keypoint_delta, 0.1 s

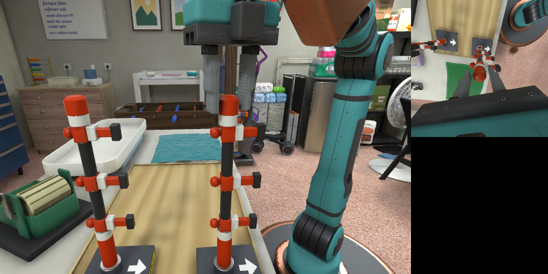R 32 61 298, -1 100 0, 92 1 40, 39. Camera 417, 0 35 94, 100 1 0

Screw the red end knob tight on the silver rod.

R500500500526500470474500527
